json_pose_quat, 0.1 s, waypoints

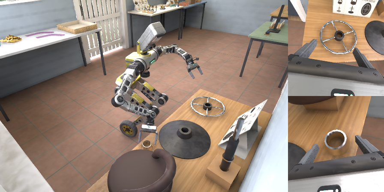R 320 -533 37, 22 -79 -57, -96 -28 1, 110. L 477 233 260, 67 -31 -67, -42 -91 0, 110. Base. Camera 759 -1369 1094, -39 73 -56, 89 46 -3
{"right": {"position": [0.320, -0.533, 0.037], "rotation": [0.281, 0.710, -0.531, 0.368], "gripper": 0.110}, "left": {"position": [0.477, 0.233, 0.260], "rotation": [0.087, 0.892, -0.198, 0.397], "gripper": 0.110}, "base": [0.000, 0.000, 0.000]}

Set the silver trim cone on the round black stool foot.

{"right": {"position": [0.327, -0.550, 0.025], "rotation": [0.272, 0.711, -0.531, 0.372]}, "left": {"rotation": [0.090, 0.889, -0.198, 0.404]}}
